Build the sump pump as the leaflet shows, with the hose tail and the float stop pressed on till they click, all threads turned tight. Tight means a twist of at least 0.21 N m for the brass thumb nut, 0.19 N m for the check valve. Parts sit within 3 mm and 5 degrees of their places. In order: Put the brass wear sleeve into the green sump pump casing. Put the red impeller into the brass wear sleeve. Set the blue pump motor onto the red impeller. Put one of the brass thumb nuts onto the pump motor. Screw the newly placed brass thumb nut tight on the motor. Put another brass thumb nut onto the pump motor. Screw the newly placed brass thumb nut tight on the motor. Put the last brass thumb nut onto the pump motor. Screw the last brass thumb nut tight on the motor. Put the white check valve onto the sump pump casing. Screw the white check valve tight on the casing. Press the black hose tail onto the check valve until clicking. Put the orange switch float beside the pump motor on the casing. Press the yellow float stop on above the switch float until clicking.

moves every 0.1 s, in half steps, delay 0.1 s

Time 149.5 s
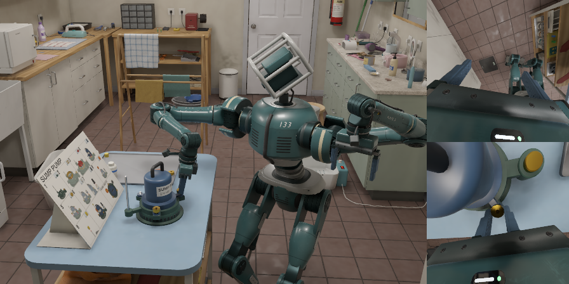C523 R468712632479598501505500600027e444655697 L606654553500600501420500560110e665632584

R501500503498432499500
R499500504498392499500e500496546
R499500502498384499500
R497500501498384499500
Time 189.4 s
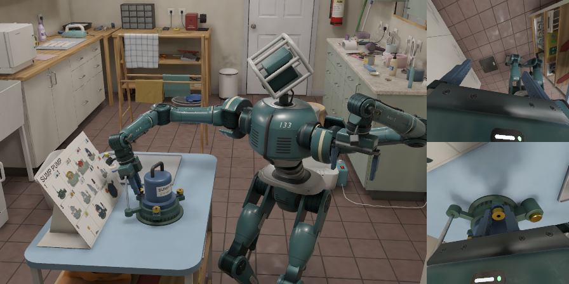C523 R427713632528596491530500595027e444657705 L606653553500600501420500560110e665632584

R503500502500612500500e511494566
R504500501500610500500
R503500499500600500510
R501500498500532500506
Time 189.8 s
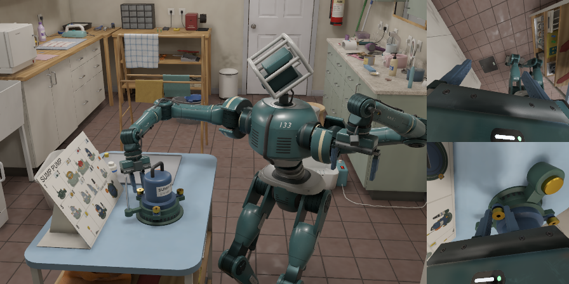C523 R428712633512596473592500540027e445657719 L606654553500600501420500560110e665632584

R498500499500446500500
R497500498501402498500
R497500498501388498500e491494443
R498500496500384500500
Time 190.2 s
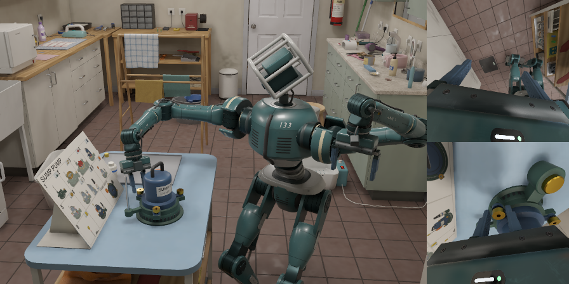C523 R427712633517596476582500557033e445657716 L606654553500600501420500560110e665632584

R498498496498382499500
R499500497498382499500
R499500497500382500484
R501500498500444500500
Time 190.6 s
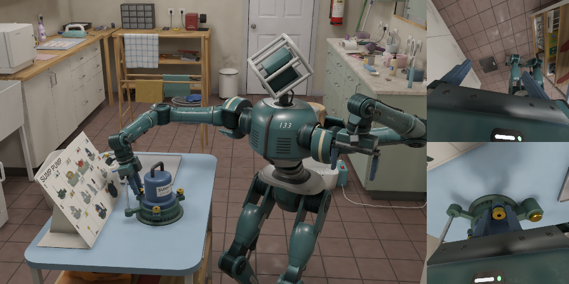C523 R427712632530595497508500600033e444657701 L606654553500600501420500560110e665632584

R502500501500540500500
R501500503499600502500e499494562
R501502503499616502500
R502502501500618500500
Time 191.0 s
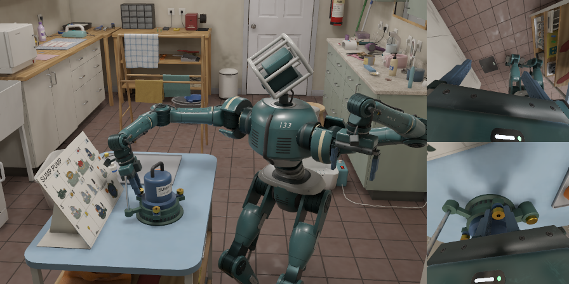C523 R427712632530596498507500600027e444657703 L605653553500600501420500560110e665632584

R503502502500618500500
R503502502500614500500
R504502501500610500500
R503502499500568500510
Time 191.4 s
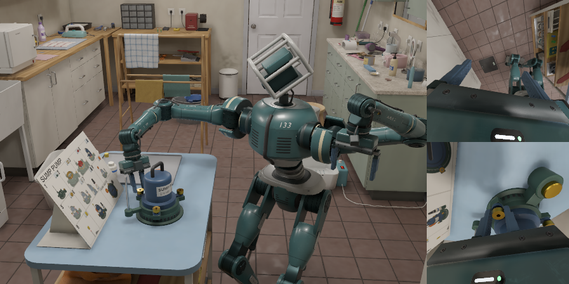C523 R427712633514596474588501548027e445657718 L606654553500600501420500560110e665632584

R499502497501482498506e498494489
R496500499501414498500
R497498498498388499500
R497500498498384499500
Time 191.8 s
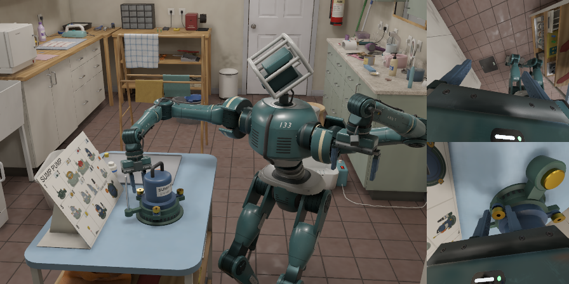C523 R427712633514596475587500550033e445656717 L606654553500600501420500560110e665632584

R498500496500384500500
R501500496500382500500e496496425
R501500496500382500500
R499498497500412500485
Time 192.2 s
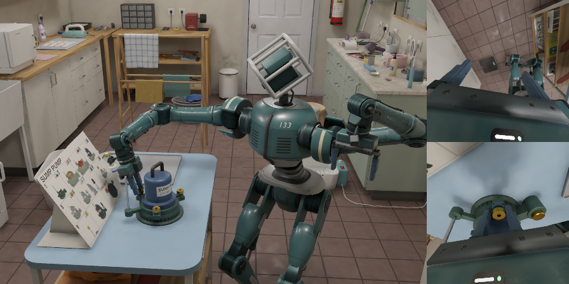C523 R427713632529596495516500599033e444657702 L606654553500600501420500560110e665632584

R500500500500502500500
R499500502499582502500
R501500503499614502500e501496573
R501500503500618500500
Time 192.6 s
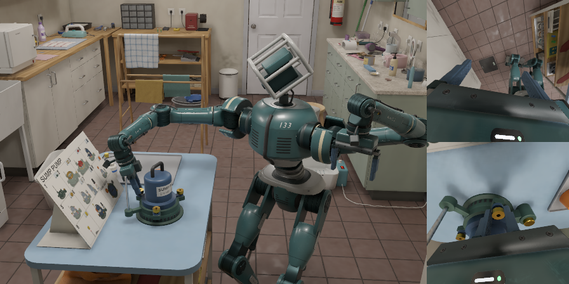C523 R427712632529596498509500600027e444657701 L606653553500600501420500560110e665632584

R501500503500618500500
R502500501500616500500
R503500502500612500500
R502500501500594500510
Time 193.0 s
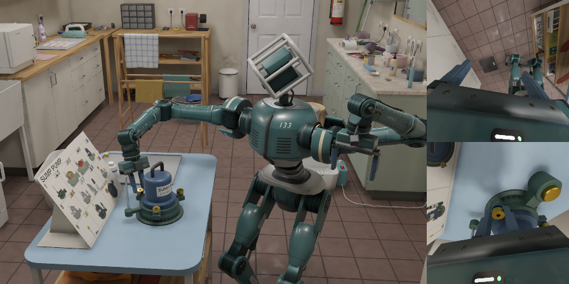C523 R427712633516596476583500555027e445657717 L606653553500600501420500560110e665632584

R500500500500516500506
R498500499501434498500e496494478
R497502498501396498500
R497500498498386499500
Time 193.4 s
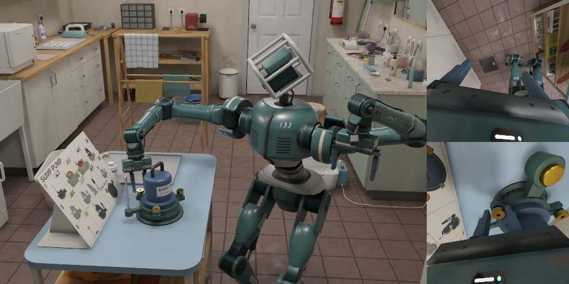C523 R428712633512596474591500542033e445656718 L606653553500600501420500560110e665632584

R499500497498382499500
R498500496500382500500
R501500496500382500500e499494427
R501500496500388500485
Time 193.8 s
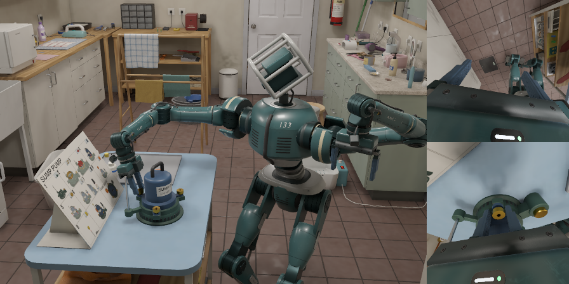C523 R427712632528596492526500597033e444657704 L606654553500600501420500560110e665632584

R498498499500462500500
R501500503500556500500
R501500503499606502500
R501500503500618500500
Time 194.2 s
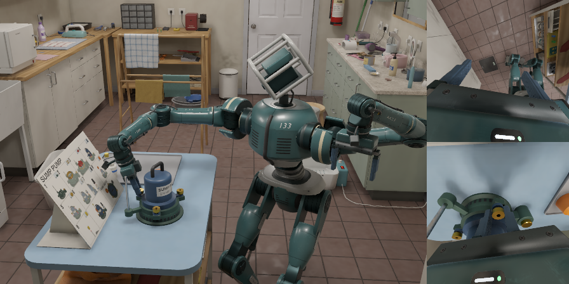C523 R427712632529596500500500600027e444657700 L606653553500600501420500560110e665632584

R503500502500618500500e507494572
R503500502500618500500
R504502501500612500500
R504502501500608500510
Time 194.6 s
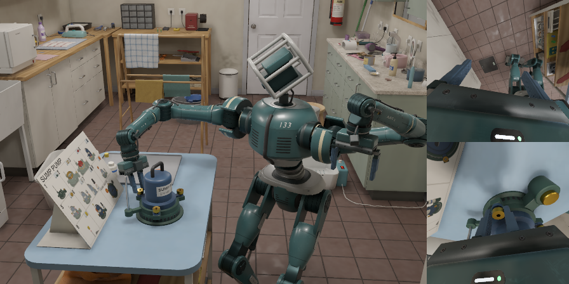C523 R427712633517596477579501562026e445656716 L606653553500600501420500560110e665632584

R503500499499552497507
R498500499499464497500
R496500499500408500500
R497500498500388500500e489496444
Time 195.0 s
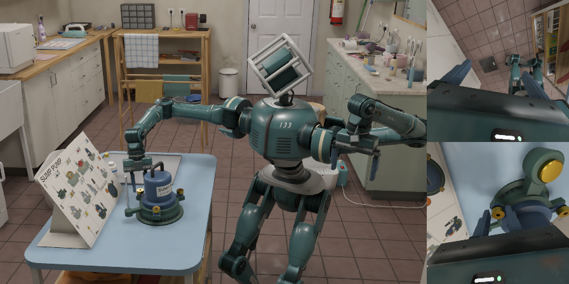C523 R428712633510596472594500535033e445657719 L606654553500600501420500560110e665632584

R498500496500382500500
R498498496498380499500
R499500497500384500500
R499502497500384500500
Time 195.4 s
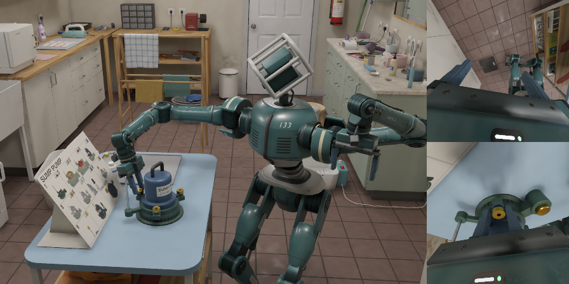C523 R427712632528595490533500594033e444657706 L606654553500600501420500560110e665632584

R499500497500428500484
R500500500500522500500e499494509
R499500504500590500500
R501500503499614502500
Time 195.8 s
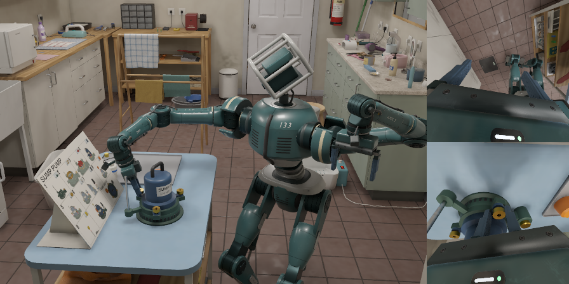C523 R427712632530595502493500600027e444656698 L606654553500600501420500560110e665632584

R501500503502620501500
R503500502500618500500
R503500502500614500500e510496560
R504500501500610500500
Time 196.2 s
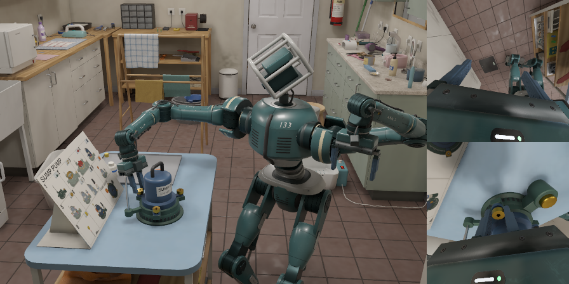C523 R427712633520596478573500569027e444657714 L606654553500600501420500560110e665632584

R503500499500580500510
R501500498501498498506
R497500501501426498500
R497502498498394499500e492498456
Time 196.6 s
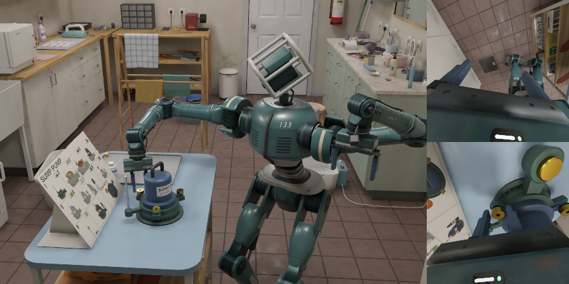C523 R428712633508596472596501529032e445656720 L606654553500600501420500560110e665632584

R497500498498384499500
R498498496500382500500
R498500496500382500500
R499500497500388500500
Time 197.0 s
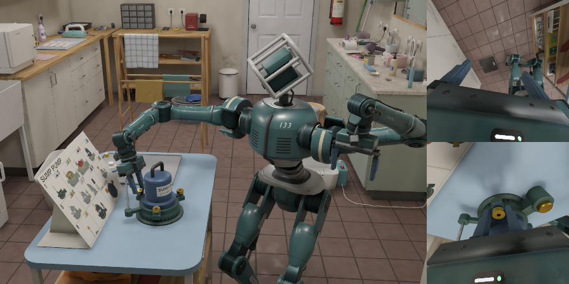C523 R427712632527596487542500591033e444657707 L606654553500600501420500560110e665632584

R499500497500402500500e502496441
R499500497500442500500
R500500500500480500500
hold
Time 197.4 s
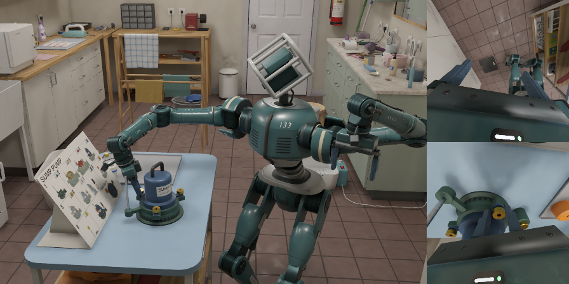C523 R427712631529595507475500597033e444656695 L606654553500600501420500560110e665632584

R500500500
R498500499500510500485
R499500502500548500500
R499500504499590502500
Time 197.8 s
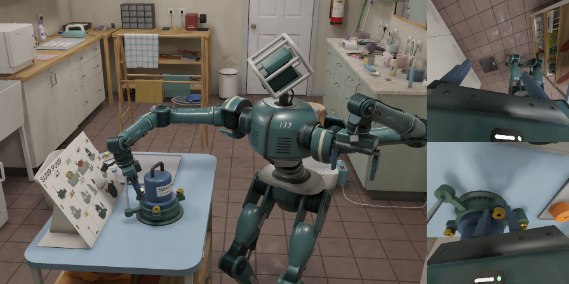C523 R427712632529595508475500597033e444656695 L606654553500600501420500560110e665632584

R501500503500610500500e502496572
R501500503500614500500
R503500502502614501500
R503500502500614500500
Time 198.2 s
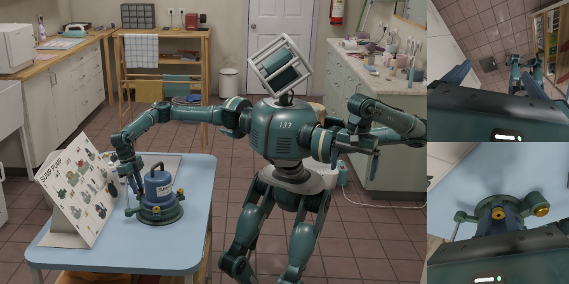C523 R427712633525596485550500587027e444656709 L606654553500600501420500560110e665632584

R503500499500608500500
R503500499500598500510
R501500498500532500506
R498502499501448498500e496494481
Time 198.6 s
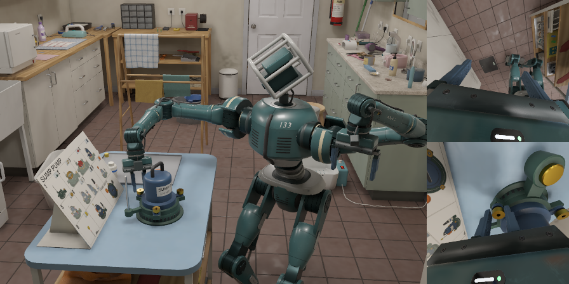C523 R428712633506596471597501523033e446657721 L606654553500600501420500560110e665632584

R496502499501402498500
R497498498498386499500
R498500496498384499500
R498500496500382500500
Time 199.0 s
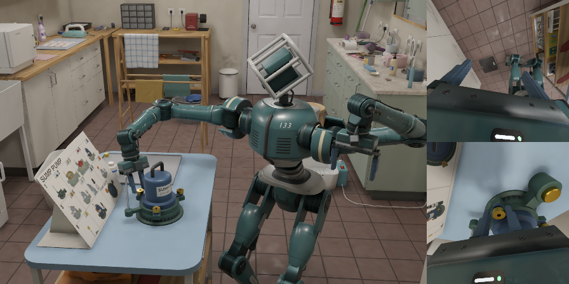C523 R427712632521596480568500573033e444656713 L606654553500600501420500560110e665632584

R499500497500382500500e497496426
R499500497500384500485
R499500497500446500500
R502502501500540500500
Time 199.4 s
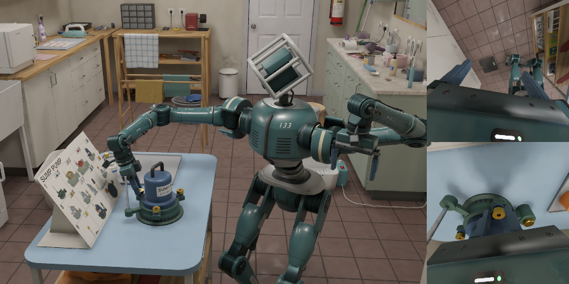C523 R427712632529596504485500599030e444656697 L606654553500600501420500560110e665632584

R501502503499600502500
R501502503500618500500
R502502504500618500500e505496571
R503502502500618500500
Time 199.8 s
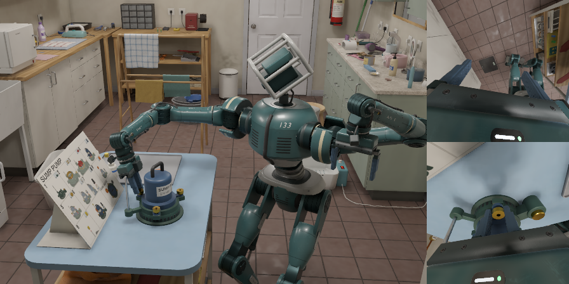C523 R427712632527596488539500592027e444657707 L606653553500600501420500560110e665632584

R503502502500614500500
R503502499500608500500
R503502499501566498510
R499502497501482498506
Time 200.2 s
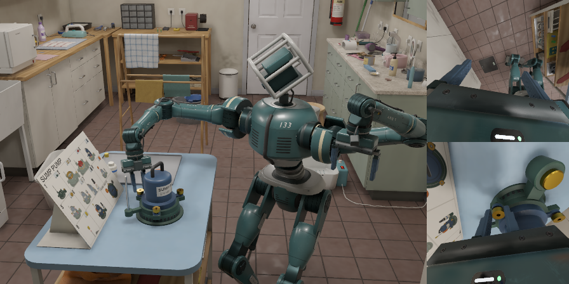C523 R428712633508596472596501529027e446656720 L606654553500600501420500560110e665632584

R497502498500416500500e492498466
R495500497498390499500
R497498498498384499500
R499500497500384500500
